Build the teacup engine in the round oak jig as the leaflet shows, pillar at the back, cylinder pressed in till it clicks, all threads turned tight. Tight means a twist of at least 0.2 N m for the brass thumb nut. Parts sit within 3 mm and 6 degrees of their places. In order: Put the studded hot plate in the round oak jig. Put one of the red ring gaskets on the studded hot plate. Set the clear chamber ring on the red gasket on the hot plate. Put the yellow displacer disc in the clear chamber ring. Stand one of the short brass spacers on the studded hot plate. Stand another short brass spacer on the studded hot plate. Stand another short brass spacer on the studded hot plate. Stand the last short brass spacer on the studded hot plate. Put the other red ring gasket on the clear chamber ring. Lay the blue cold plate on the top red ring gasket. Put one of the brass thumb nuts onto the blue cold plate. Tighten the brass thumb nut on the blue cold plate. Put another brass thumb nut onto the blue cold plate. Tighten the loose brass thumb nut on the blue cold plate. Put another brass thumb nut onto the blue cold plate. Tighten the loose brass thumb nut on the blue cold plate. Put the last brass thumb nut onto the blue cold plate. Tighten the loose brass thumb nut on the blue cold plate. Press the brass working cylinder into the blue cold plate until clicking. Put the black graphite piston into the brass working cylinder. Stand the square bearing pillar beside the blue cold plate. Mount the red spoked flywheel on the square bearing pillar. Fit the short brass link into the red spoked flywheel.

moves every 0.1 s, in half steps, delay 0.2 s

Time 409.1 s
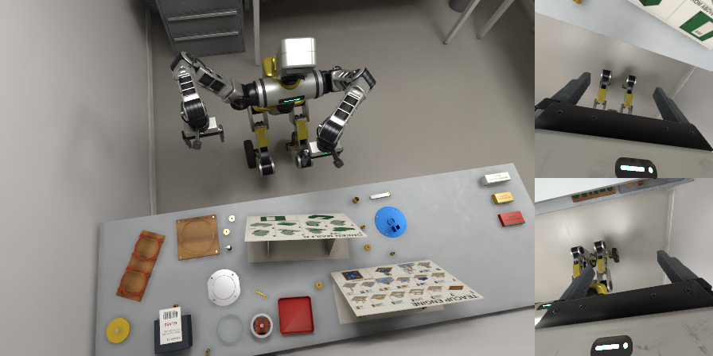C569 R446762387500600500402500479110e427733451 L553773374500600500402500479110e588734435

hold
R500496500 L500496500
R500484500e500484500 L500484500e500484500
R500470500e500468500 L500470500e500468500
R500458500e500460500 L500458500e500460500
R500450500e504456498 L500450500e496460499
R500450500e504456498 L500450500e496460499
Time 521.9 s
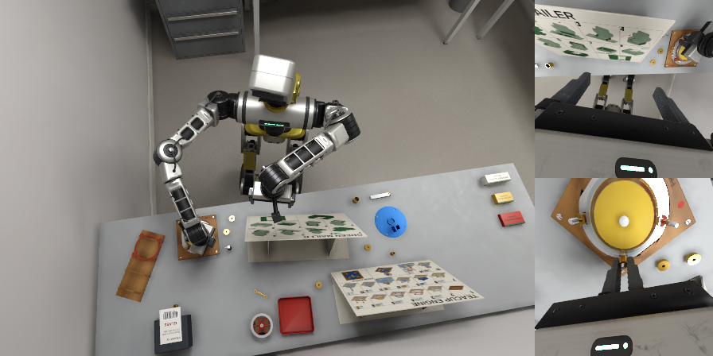C569 R443822303502600499536500593012e417746367 L506745323500600500401500510110e559705369

R500510500e497514498
R500510500e496516499
R500510500
R500508500
hold
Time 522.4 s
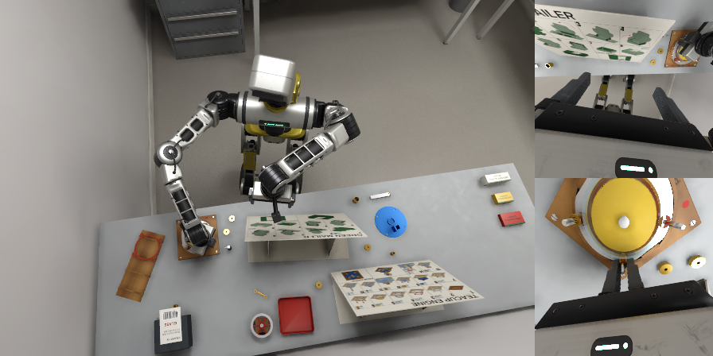C569 R443825303502600499536500593012e416749367 L506745323500600500401500510110e559705369

hold
hold
R500502500500500500510
hold
R500500500
hold
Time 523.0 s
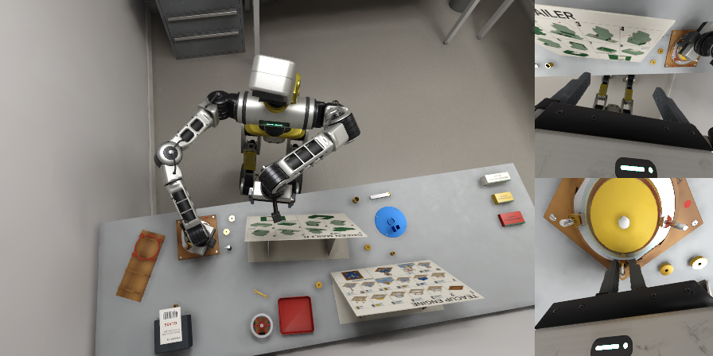C569 R443826303502600499536500593022e416749367 L506745323500600500401500510110e559705369

R500486500
R500464500
R500442500500496500500
R500428503500492500500
R503426520500482500500
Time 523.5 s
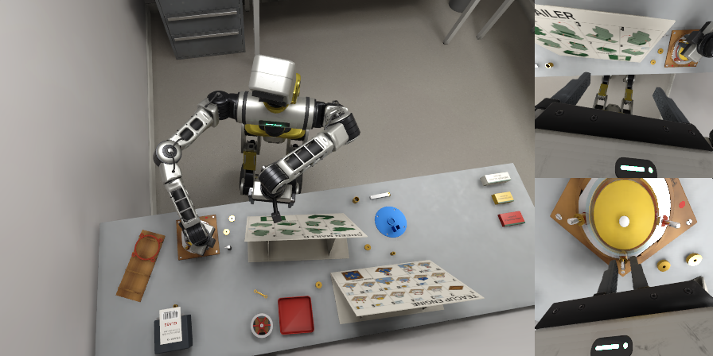C569 R443818303502600499535500594022e416746368 L506745323500600500401500510110e559705369

R509430549502470501500e475456534
R514438575502462501500e463456547
R518448593500456500500e453466557
R518454603500454500500e452474561
R519456606502456501500e458480561
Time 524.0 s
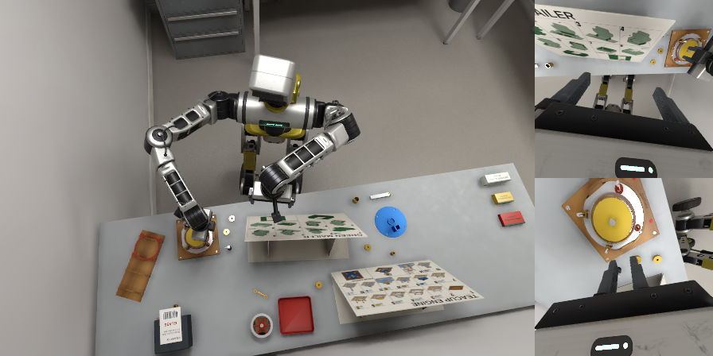C569 R446800318501600499506501600022e407735379 L506745323500600500401500510110e559705369

R520456607503456500500e463484557
R520456607503454500500
R519456606502454501500
R518458603502456501500
R518462593502462501500
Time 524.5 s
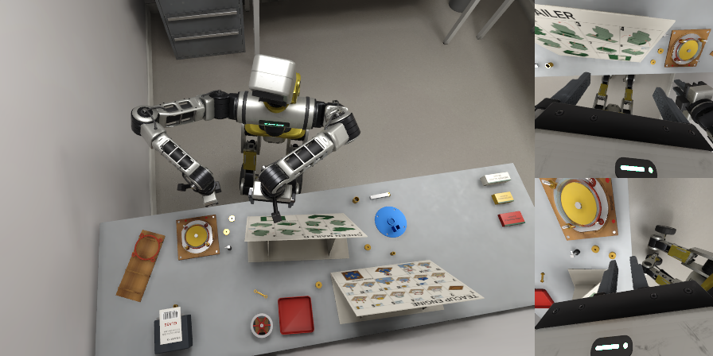C569 R451788347501600499464501593022e397732395 L506745323500600500401500510110e559705369

R515466581503468500500
R511474563503474500500e493492527
R508482546503480500500
R506488529503488500500
hold
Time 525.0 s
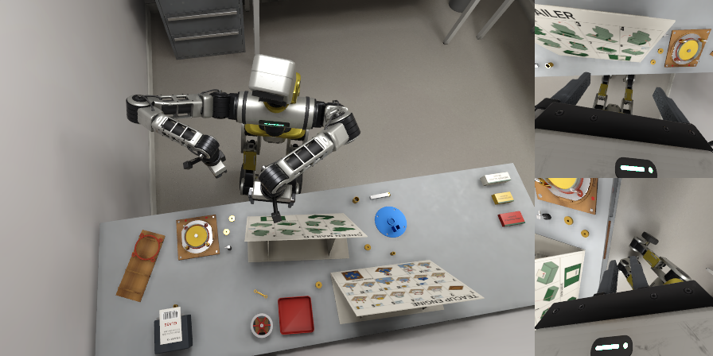C569 R455780366500600499439501579022e393730404 L506745323500600500401500510110e559705369

hold
hold
hold
L485498494500494513460
L468494486501486526460
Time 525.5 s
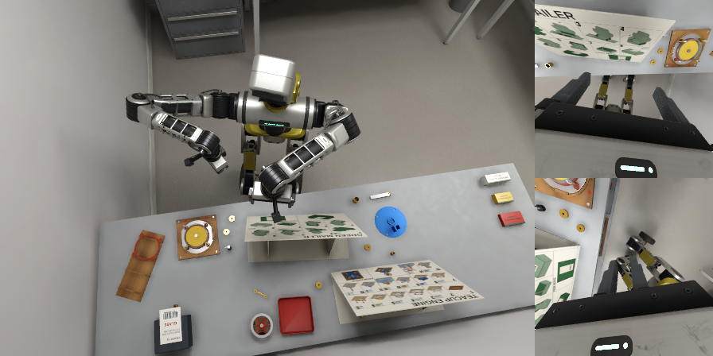C569 R455779368501600500437500578022e393730404 L506745323500600500401500510110e559705369

L454488478503476540460
L443480473506468552460
L442470467508464556463
L447462463511464556500
L454452461512464554500e524514488
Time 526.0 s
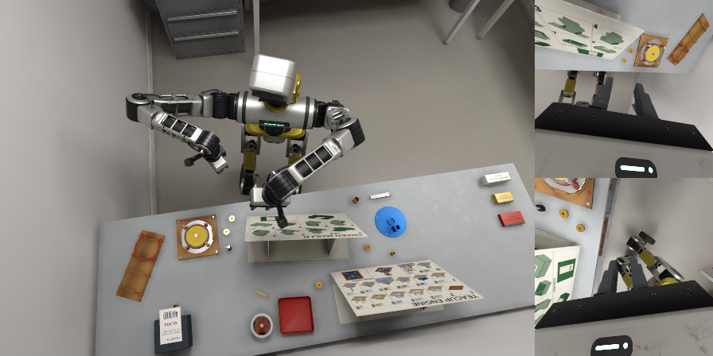C569 R455779368501600500437500578022e393730404 L492739316457590499411458483031e564708365

L462446457515464554500e524512491
L470442453518464553500e526514489
L480438450518462553500
L489436447519464551500
L497432443522464551500
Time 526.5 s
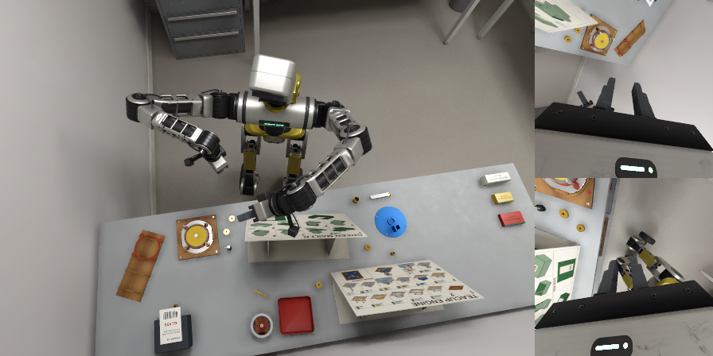C569 R455779368501600500437500578022e393730404 L483723303420560489453428448031e571712362

L508434439525464551500
L518434439525466551500
L529436434525466551500
L537436433526466552500
L547442433527466550500
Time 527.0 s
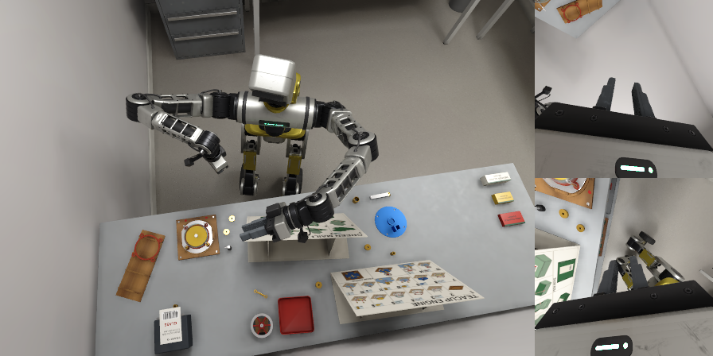C569 R455779368501600500437500578022e393730404 L488705286407522470509435425031e577716359

L556446432527468550500e520508500
L564450430527468550500
L572456429527468550500
L581464431529470551500
L590472432529470551500
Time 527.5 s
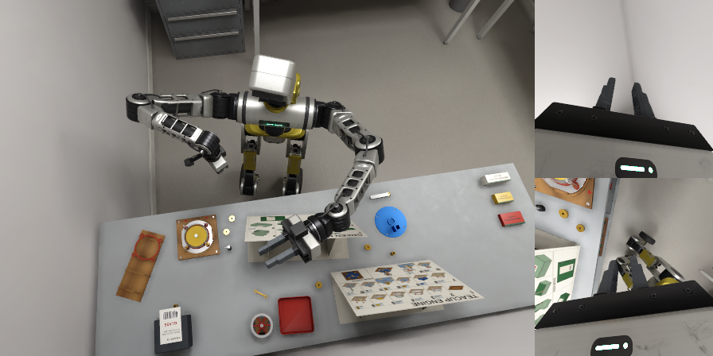C569 R455779368501600500437500578022e393731404 L505692267418491444556473422031e583720358

L596478434529470551500
L599486437529470551500
L604496440527472550500
L609504444526472552500
L614512447528470553500
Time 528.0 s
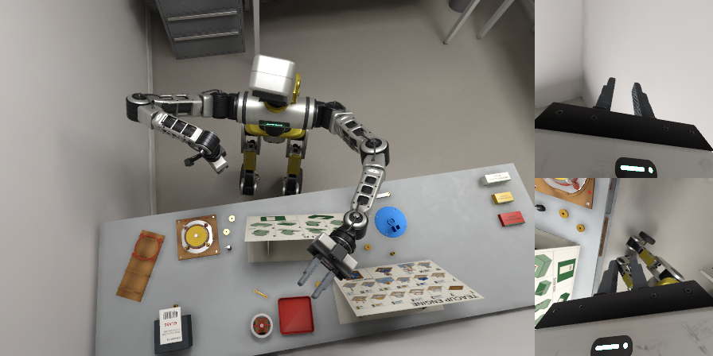C569 R455779368501600500437500578022e393731404 L533688249446476420576527441031e588723357

L617520453528470553500
L617528460526470552500
L616538464526472552500
L616546471526472552500e514500505
L615552479525470551500e519512501
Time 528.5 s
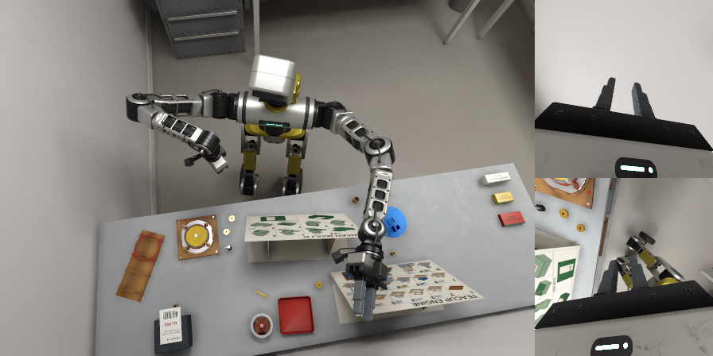C569 R455779368501600500437500578022e393731404 L562694238479479405564571470031e592723358

L612562483525470551500e524524495
L601562488521472548500
L562540494515482531500
L520514500
hold
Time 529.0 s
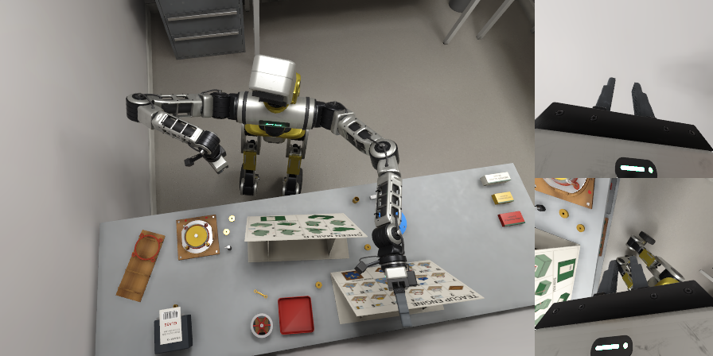C569 R455779368501600500437500578022e393730404 L589709234508496400531595499031e597728358

hold
L543532502510486520500
L586568504521472543500
L600586509522468551500
L594588517522468551500
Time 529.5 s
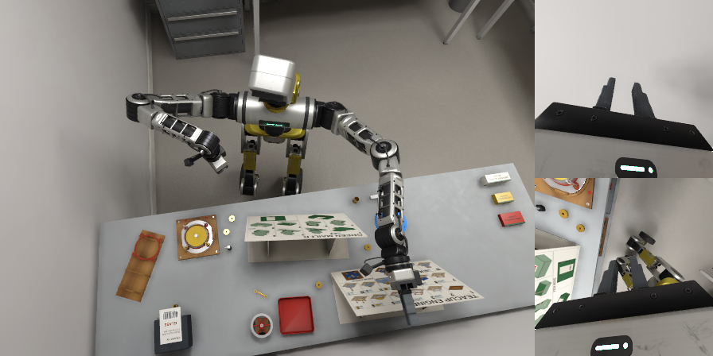C569 R455779368501600500437500578022e393731404 L598716235519507402515598509031e599729358

L587592527523466552500
L579596534525464551500e516512505
L572596541524464548500e516510505
L564596548524462548500e516514505
L559598554524462548500
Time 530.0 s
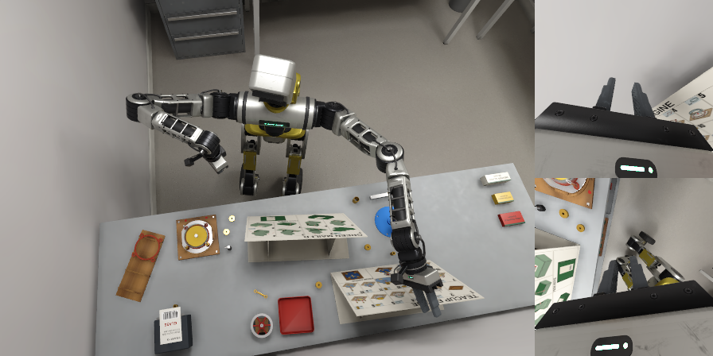C569 R455779368501600500437500578022e393730404 L623744244538544419457586527031e605734359

L550596560524462548500
L540592567527460547500
L532590571528460546500
L524584575528460543500
L518582580529460544500
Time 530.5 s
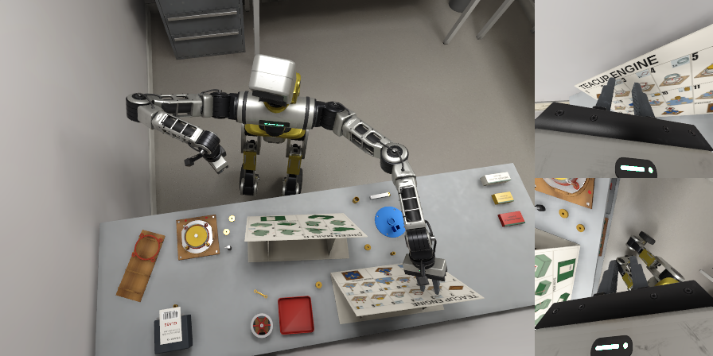C569 R455779368501600500437500578022e393730404 L634767260537575445419555521031e610740361

L508574583531460543500e514512508
L501568586532460541500
L496556589533460539500
L492550588534462538500
L489536572529468531500
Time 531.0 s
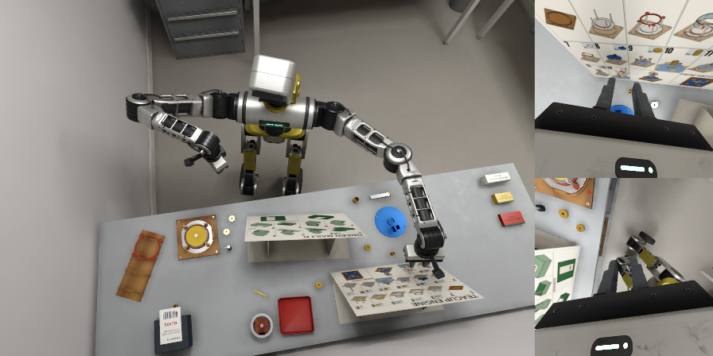C569 R455779368501600500437500578022e393730404 L636787283516597482401516495031e616744364

L489526552522478524500
L494534528513488512500
L498554509
L500576500e511524506
L501590498e508528506
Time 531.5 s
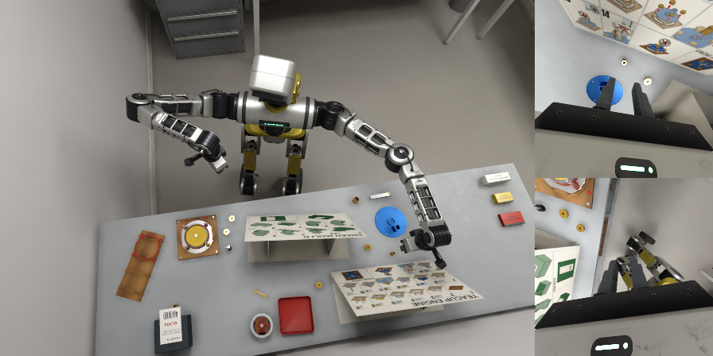C569 R455779368501600500437500578022e393730404 L634798295500600500402500478031e619749365

L500590500
L500578500
L500558500
L501540498
L500520500
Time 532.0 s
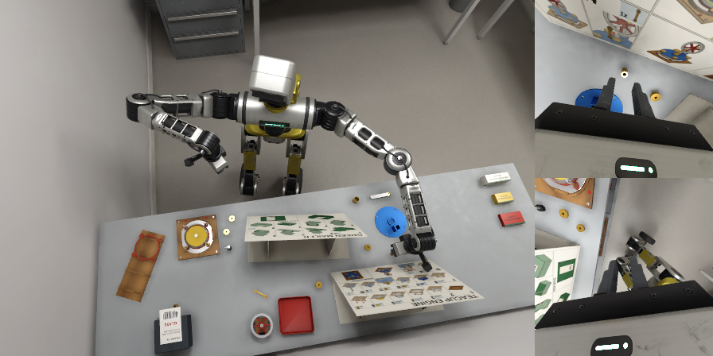C569 R455779368501600500437500578022e393731404 L634820295500600500402500479031e620757365

L500506500
hold
hold
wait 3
L497516500
L497532500
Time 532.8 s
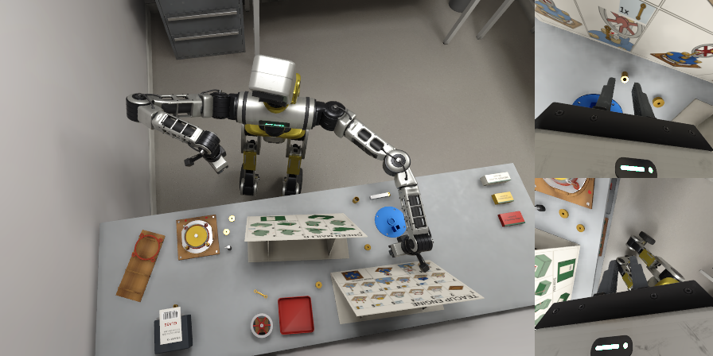C569 R455779368501600500437500578022e393731404 L634823295500600500402500479031e620758365

L499534502
L500528500
L500516500
hold
L500500500
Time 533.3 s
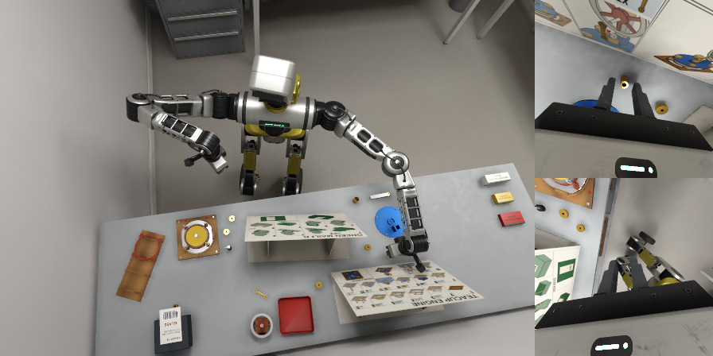C569 R455779368501600500437500578022e393731404 L634830295500600500402500479031e620762364

L500500500500500500469
hold
hold
hold
hold
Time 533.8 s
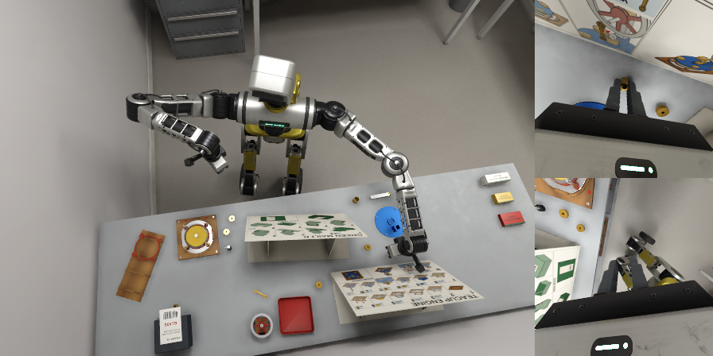C569 R455779368501600500437500578022e393731404 L634830295500600500402500479012e620762364

hold
L499474502
L495446506
L475436527e531460538
L453440550500502500500
L436452570
L425464581502502501500
